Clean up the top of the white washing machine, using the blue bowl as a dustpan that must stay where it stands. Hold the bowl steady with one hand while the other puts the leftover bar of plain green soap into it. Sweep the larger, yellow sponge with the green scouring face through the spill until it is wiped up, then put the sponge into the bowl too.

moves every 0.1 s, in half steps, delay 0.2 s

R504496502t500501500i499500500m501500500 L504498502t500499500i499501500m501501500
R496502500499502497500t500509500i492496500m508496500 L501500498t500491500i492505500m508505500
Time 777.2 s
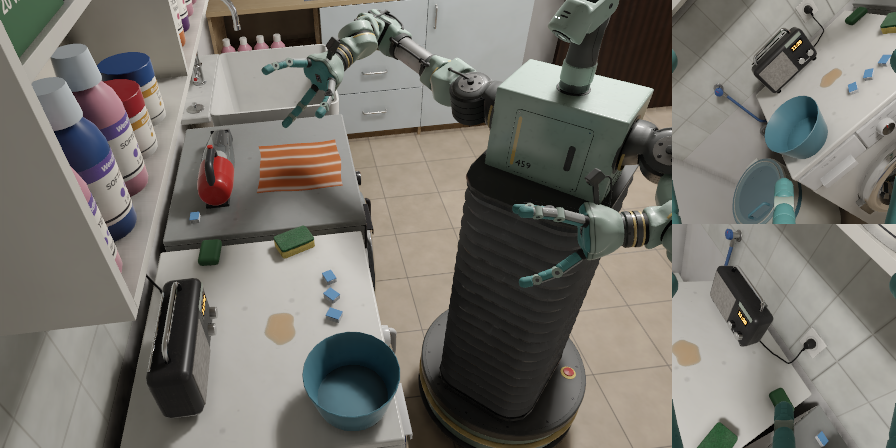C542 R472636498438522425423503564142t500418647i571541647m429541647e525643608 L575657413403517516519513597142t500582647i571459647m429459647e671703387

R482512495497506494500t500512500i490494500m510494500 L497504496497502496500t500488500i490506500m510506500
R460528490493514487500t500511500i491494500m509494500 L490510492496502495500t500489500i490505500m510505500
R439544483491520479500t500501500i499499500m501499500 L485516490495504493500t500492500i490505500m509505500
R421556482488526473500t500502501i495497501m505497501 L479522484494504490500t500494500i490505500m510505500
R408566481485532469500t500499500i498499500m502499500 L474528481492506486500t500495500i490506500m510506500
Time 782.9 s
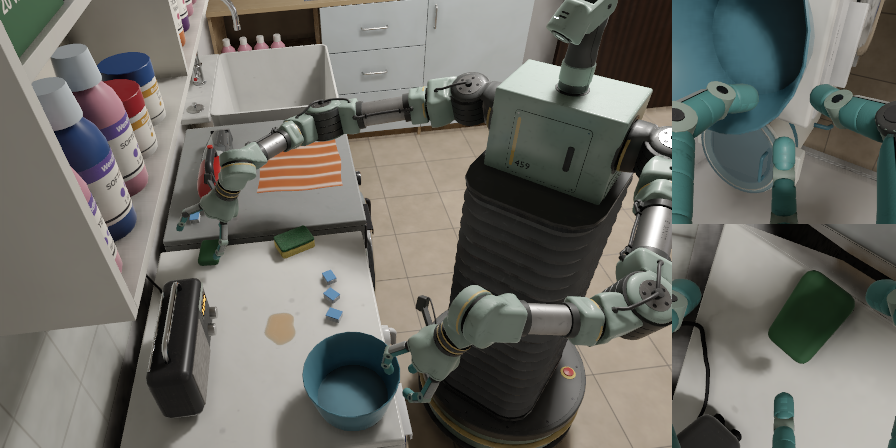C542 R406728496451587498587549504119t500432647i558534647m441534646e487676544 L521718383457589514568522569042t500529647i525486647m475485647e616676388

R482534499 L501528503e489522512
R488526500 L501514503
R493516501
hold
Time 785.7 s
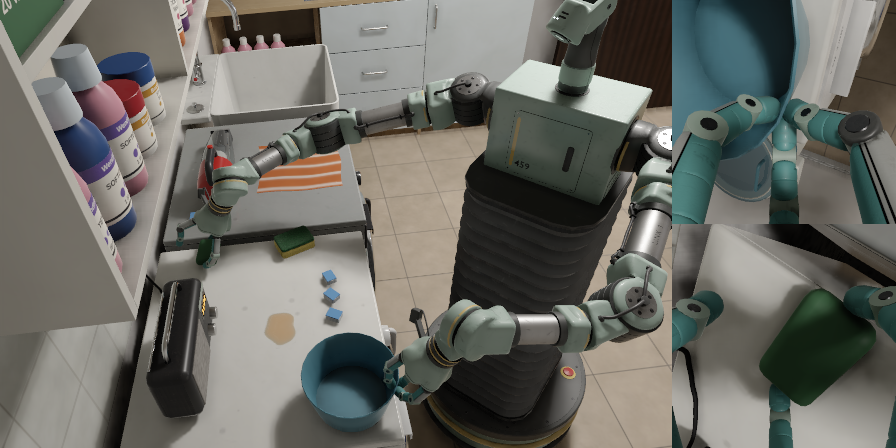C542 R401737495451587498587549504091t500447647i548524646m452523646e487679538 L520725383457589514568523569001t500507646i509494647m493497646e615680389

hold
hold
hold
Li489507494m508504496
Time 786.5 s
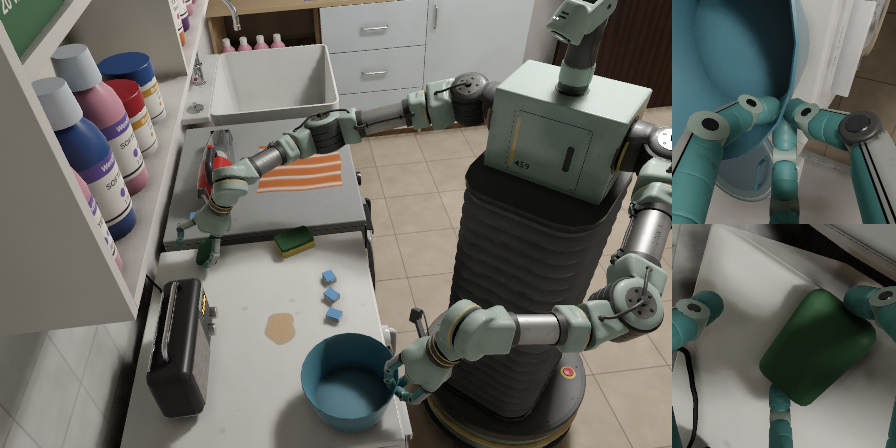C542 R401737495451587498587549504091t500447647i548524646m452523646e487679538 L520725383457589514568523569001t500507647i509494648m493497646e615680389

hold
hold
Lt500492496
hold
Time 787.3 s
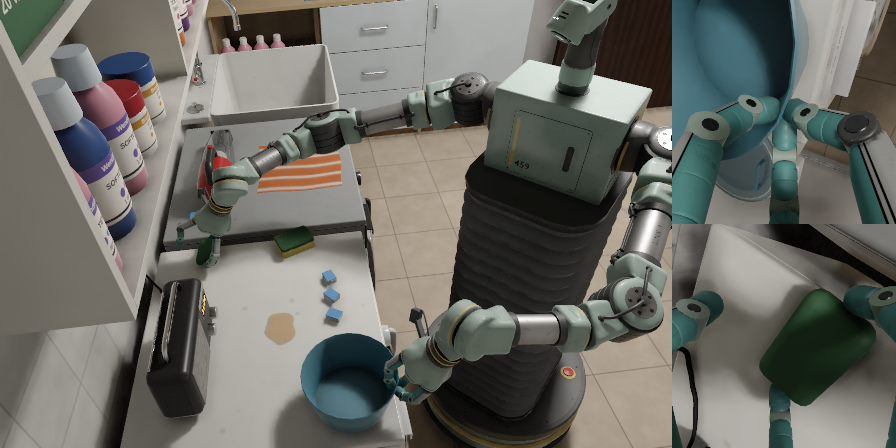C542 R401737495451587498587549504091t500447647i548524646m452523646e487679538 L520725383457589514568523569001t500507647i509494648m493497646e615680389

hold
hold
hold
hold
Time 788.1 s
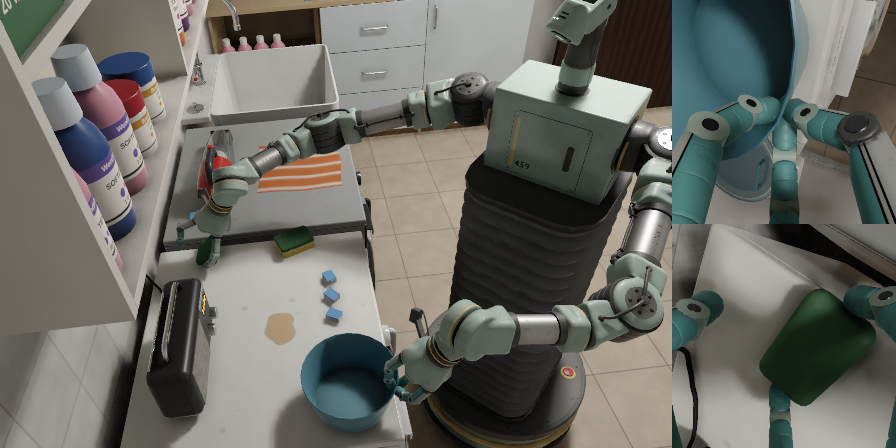C542 R401737495451587498587549504091t500447647i548524646m452523646e487679538 L520725383457589514568523569001t500507647i509494647m493497646e615680389

hold
hold
hold
hold
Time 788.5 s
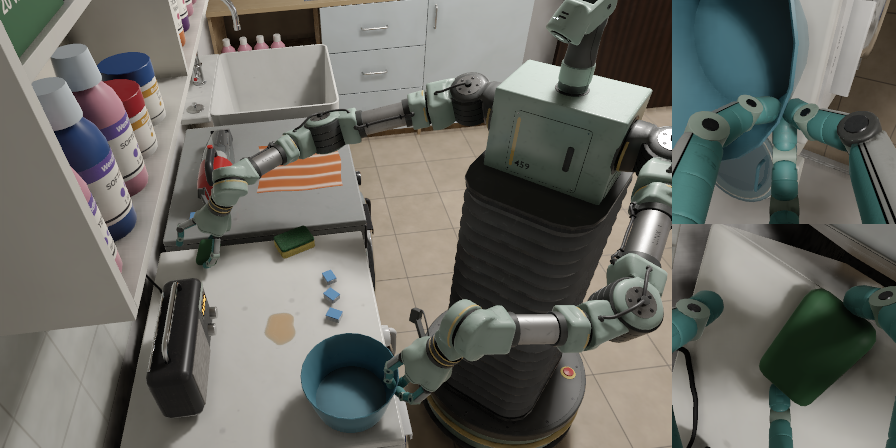C542 R401737495451587498587549504091t500447647i548524646m452523646e487679538 L520725383457589514568523569001t500507647i509494647m493497646e615680389

hold
hold
hold
R504494500
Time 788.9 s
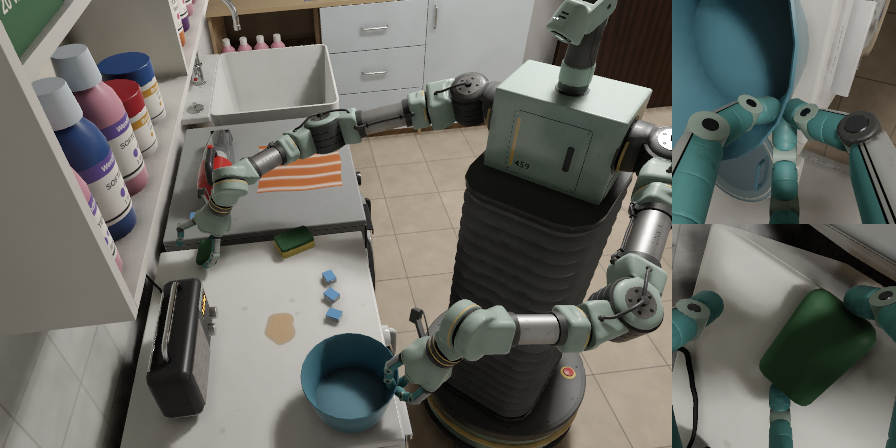C542 R401737495451587498587549504091t500447647i548524646m452523646e487679538 L520725383457589514568523569001t500507647i509494647m493497646e615680389

hold
hold
R506476501
R509456496500498500500
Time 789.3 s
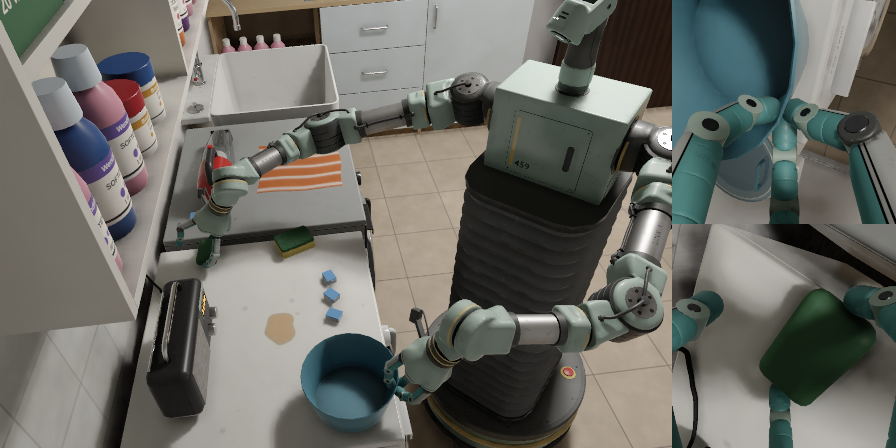C542 R401737495451587498587549504091t500447647i548524646m452523646e487679538 L520725383457589514568523569001t500507647i509494647m493497646e615680389

R525436479500492500500
R546426457502482501500
R570430431503470499500
R588440409504460500500
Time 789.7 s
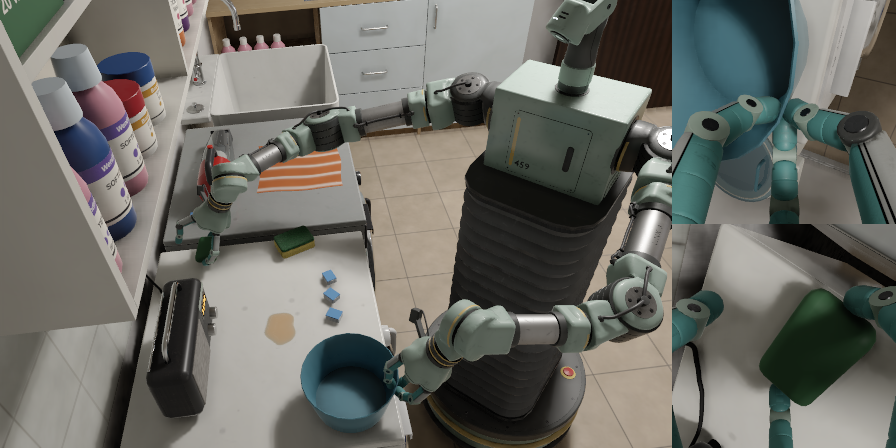C542 R403730493451587497587549506091t500447647i548524646m452523646e487676540 L520725383457589514568523569001t500507647i509494647m493497646e615680389

R599450397504454500500
R606456389504450500500
R607458387504450500500
R608458386504448500500
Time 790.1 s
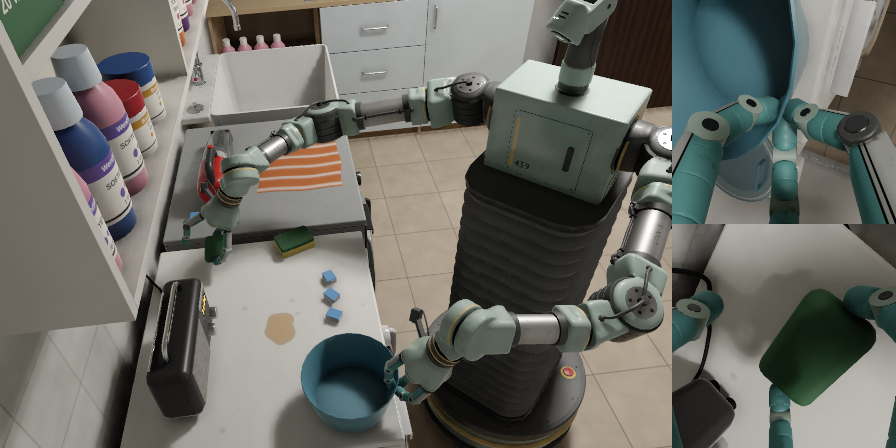C542 R414723481452587490584549523091t500447647i548524646m452523646e487673543 L520725383457589514568523569001t500507647i509494647m493497646e615680389

R610460387505448498500
R608462386505448498500
R608464386503448499500
R609468384503448499500
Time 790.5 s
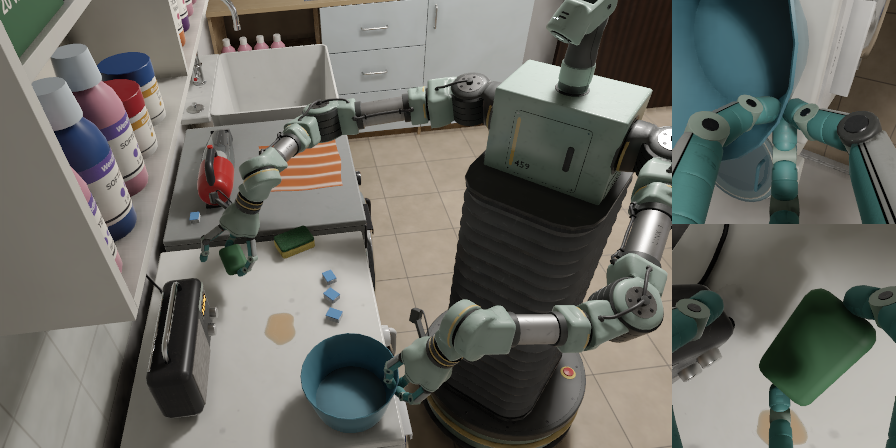C542 R429718464456587480575548545091t500447647i548524646m452523646e486671539 L520725383457589514568523569001t500507647i509494647m493497646e615680389

R609468384501448498500
R609472384501448498500
R609474384501448498500
R608478386501446498500
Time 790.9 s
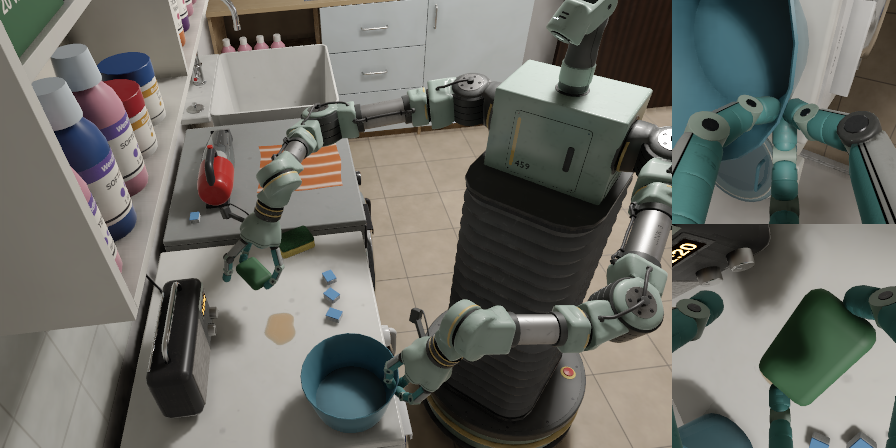C542 R445713446463588470560547564091t500447647i548524646m452523646e486670530 L520725383457589514568523569001t500507647i509494647m493497646e615680389

R609480384499444497500
R606482385499444497500
R606484385499444497500
R606484385499444497500
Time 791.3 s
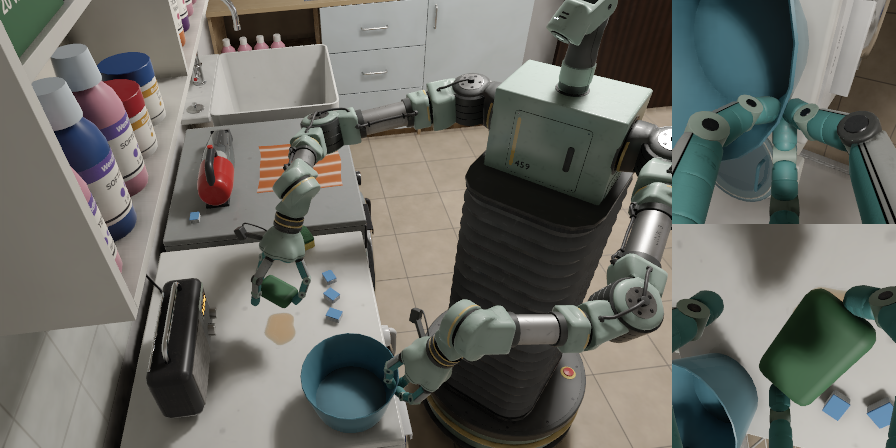C542 R461711429473589462541546579091t500447647i548524646m452523646e487669519 L520725383457589514568523569001t500507647i509494647m493497646e615680389

R606484385498446495500
R606486385498446495500
R605486387498446495500
R604486388497446496500
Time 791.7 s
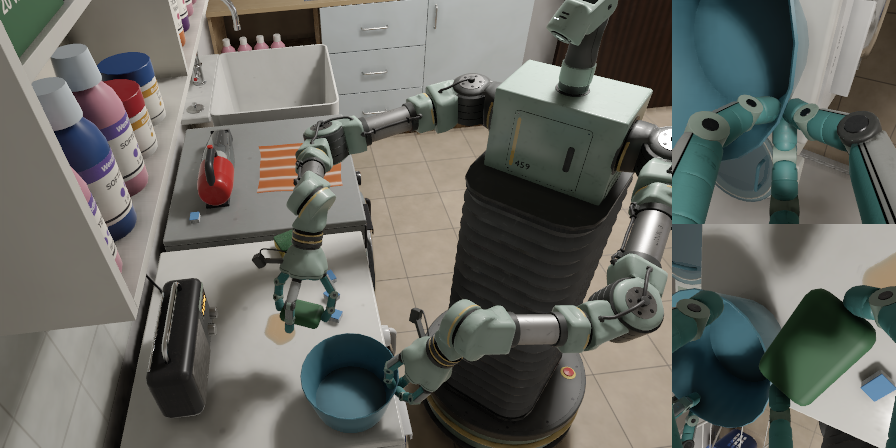C542 R476709411487589456518546587091t500447647i548524646m452523646e490669505 L520725383457589513568523569001t500507647i509494647m493497646e615680389

R597486398497450496500
R587488408498456499500
R569490428498466499500
R552490446498474499500
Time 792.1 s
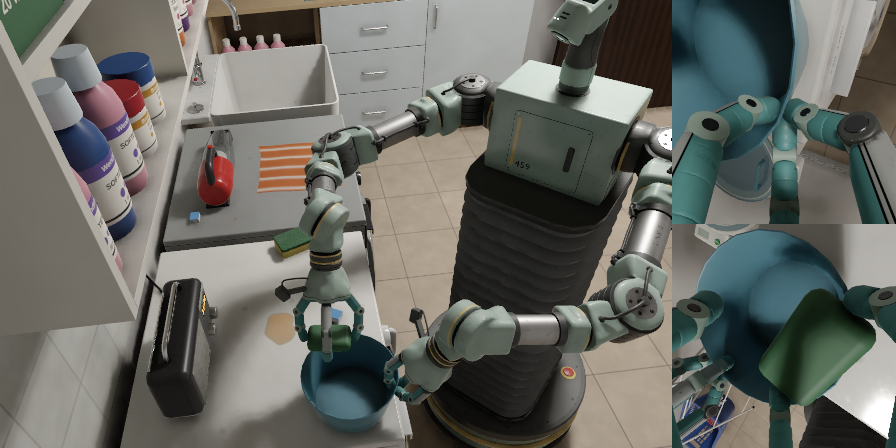C542 R491708394502589454495546589091t500447647i548524646m452523646e497667490 L520725383457589514568523569001t500507647i509494647m493497646e615680389

R533492468
hold
hold
R504496500
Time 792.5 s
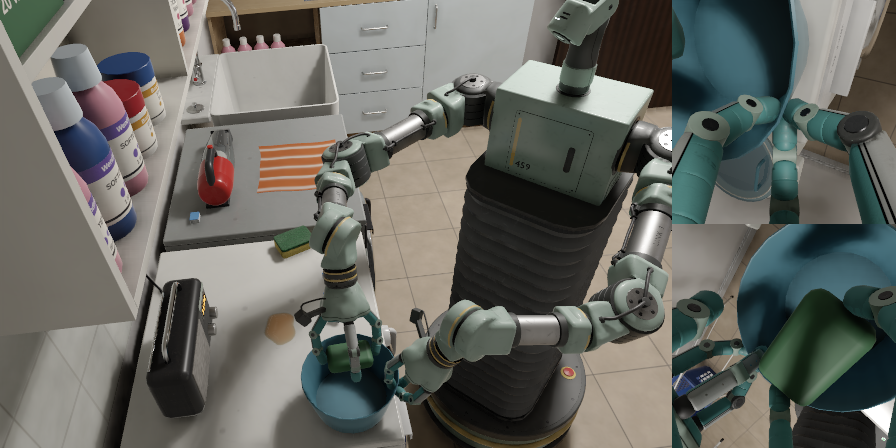C542 R499707386508588454484547587091t500447647i548524646m452523646e501666483 L520725383457589514568523569001t500507647i509494647m493497646e615680389

hold
hold
hold
hold
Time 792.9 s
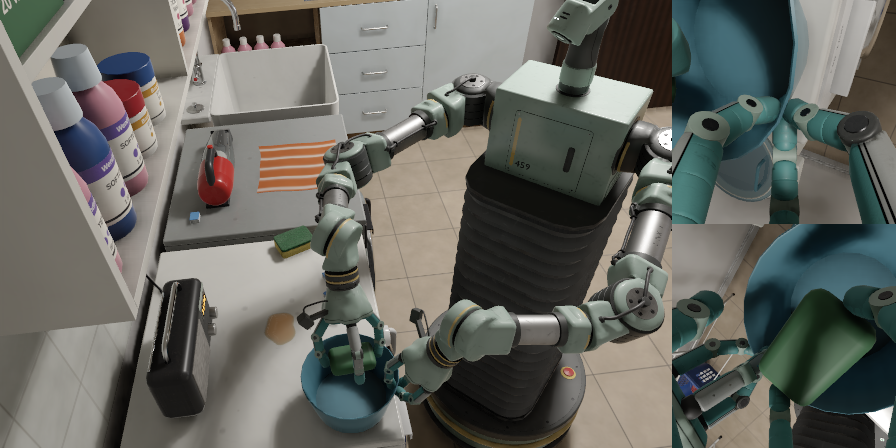C542 R499707385509588454483547587091t500447647i548524646m452523646e501666482 L520725383457589514568523569001t500507647i509494647m493497646e615680389

R503498504
R502498505
hold
hold
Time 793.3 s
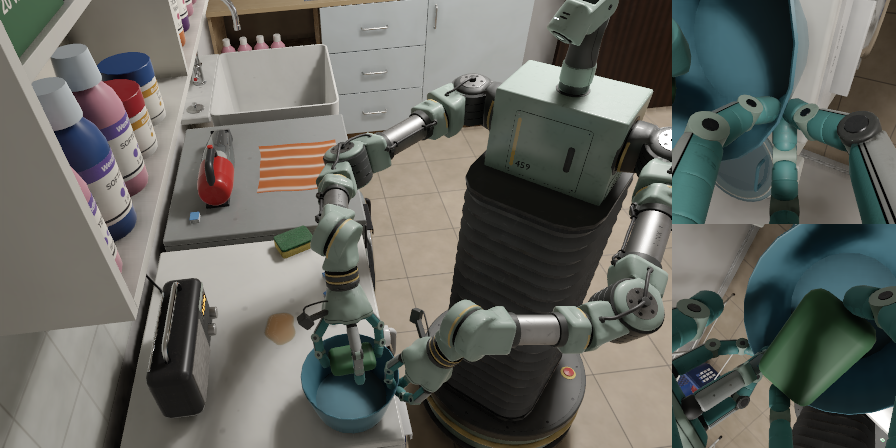C542 R499707385509588454483547587091t500447647i548524646m452523646e501666482 L520725383457589514568523569001t500507647i509494647m493497646e615680389

hold
hold
R502514501
R502534501
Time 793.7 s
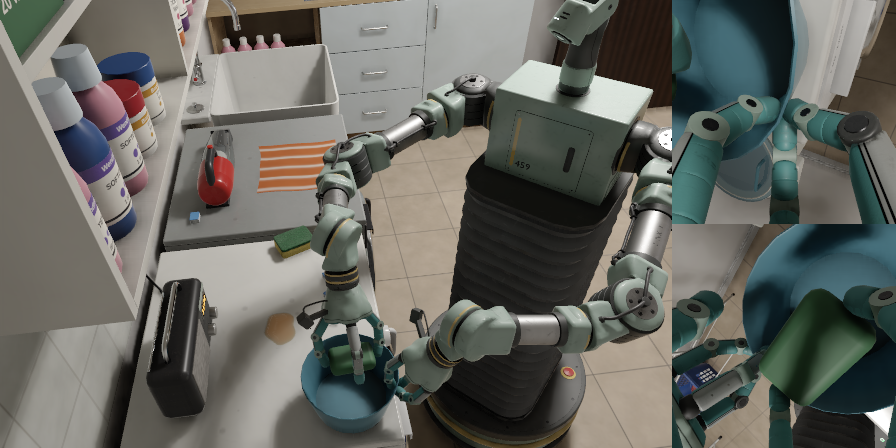C542 R499707386509588454483547587091t500447647i548524646m452523646e501666483 L520725383457589514568523569001t500507647i509494647m493497646e615680389

R500564500
R501586498
R499598497
R501600498
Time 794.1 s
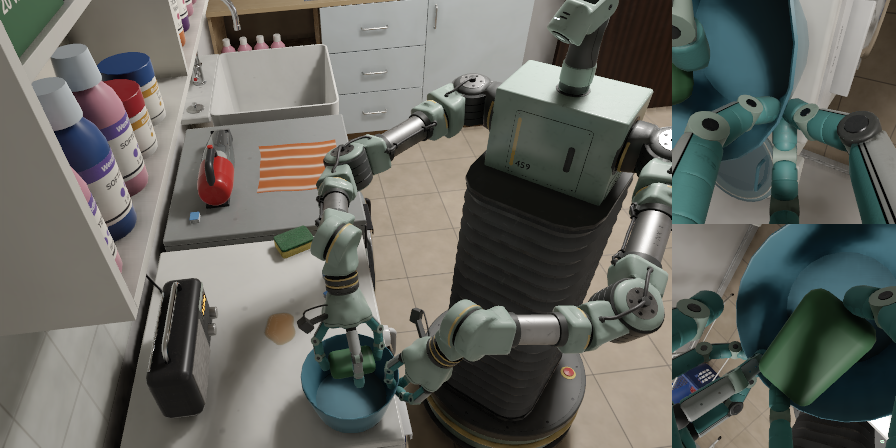C542 R499713385509588454483547587091t500447647i548524646m452523646e502670483 L520725383457589514568523569001t500507647i509494647m493497646e615680389

R500590500
R502576501e522552489
R502560501
R504548502
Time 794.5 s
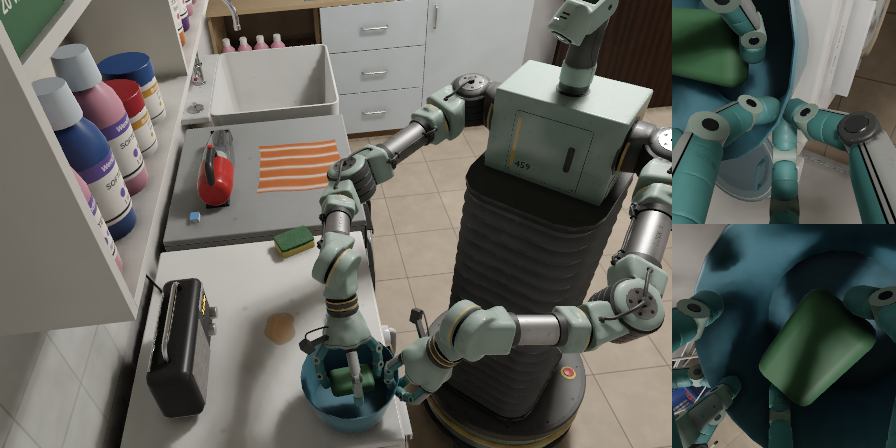C542 R499727385509588454483547587091t500447647i548524646m452523646e504678482 L520725383457589514568523569001t500507647i509494647m493497646e615680389

R504532502t500498500i492499500m508499500
Rt500495500i499503501m501503501
Rt500493499i504506500m495506500
Ri504507500m495507500
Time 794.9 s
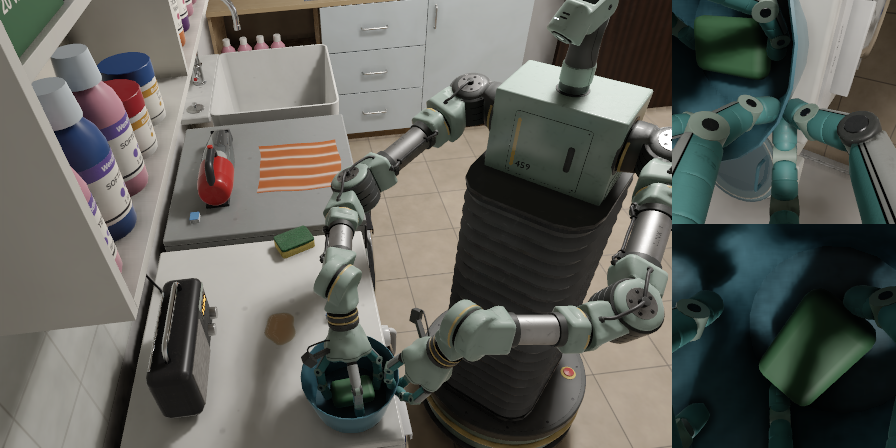C542 R499735385509588454483547587092t500446647i549524646m452523646e505683482 L520725383457589514568523569001t500507647i509494647m493497646e615680389

Ri504505500m496506500
Ri502502500m498503500
hold
hold
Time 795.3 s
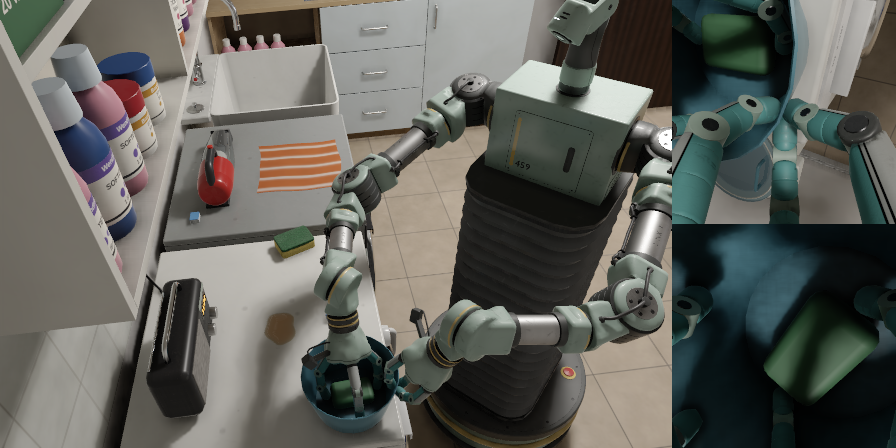C542 R499736385509588454483547587106t500440646i553531647m447531647e505683482 L520725383457589514568523569001t500507647i509494647m493497646e615680389

hold
R503480504
R503460504
R501428503
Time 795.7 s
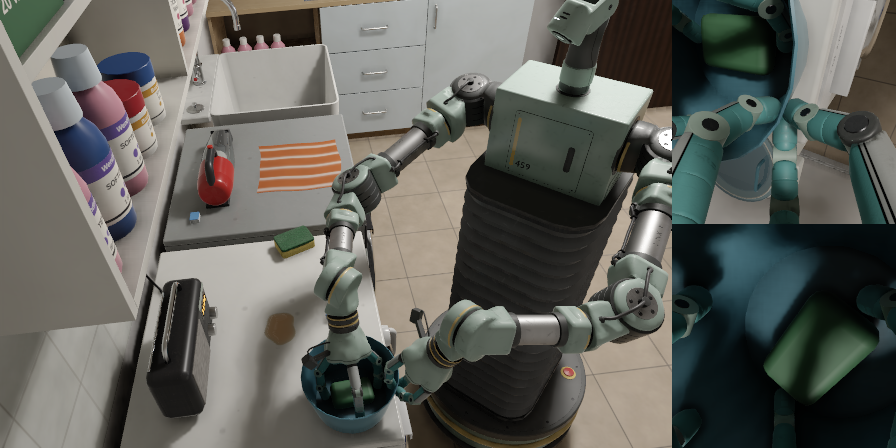C542 R499736385509588454483547587106t500440646i553531647m447531647e505683482 L520725383457589514568523569001t500507647i509494647m493497646e615680389

R501402503
R501376507500502500500m500499500
R498368520502506501500t500505501i497498500m503498500
R491388554504516502500i496498500
